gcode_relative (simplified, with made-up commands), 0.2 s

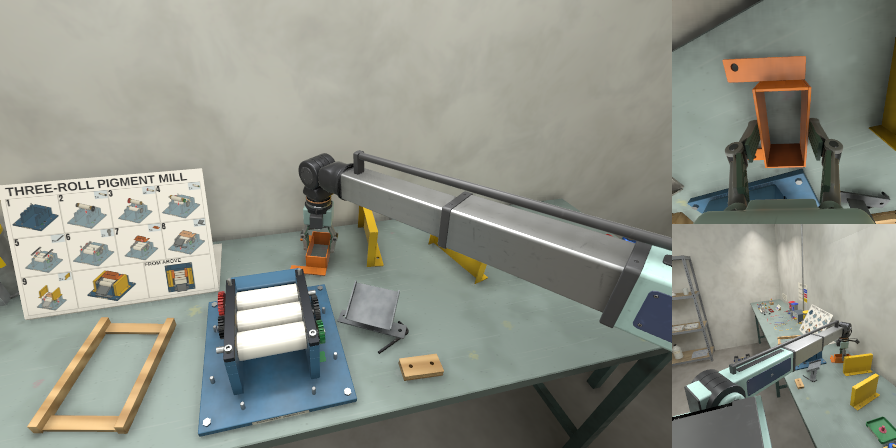R 539 -761 39, 0 0 -100, -94 34 0, 59. Base. Camera 666 -21 648, -19 -79 -58, -98 22 1

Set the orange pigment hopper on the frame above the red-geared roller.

G91 G1 X0.0 Y0.0 Z0.0 A0.0 B0.0 C0.0 S50.3
